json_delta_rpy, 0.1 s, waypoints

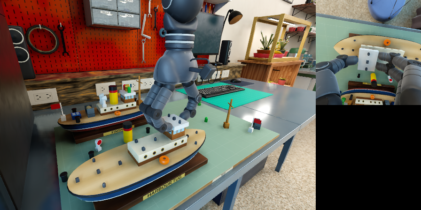R 583 -123 990, 0 0 -100, -19 98 0, 45, tips 0 -37 159, 15 32 159, -15 29 159. Camera 300 76 1174, 82 -44 -36, -47 -88 3

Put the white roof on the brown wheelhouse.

{"arm": {"position": {"x": 0.3, "y": -0.2, "z": 7.6}, "rotation": {"roll": 0.0, "pitch": 0.0, "yaw": 0.6}, "grip": 0.36, "thumb": {"thumb_x": 0.0, "thumb_y": -5.0, "thumb_z": 7.0}, "index": {"index_x": 0.0, "index_y": 7.0, "index_z": 8.0}, "middle": {"middle_x": 0.0, "middle_y": 9.0, "middle_z": 7.0}}}
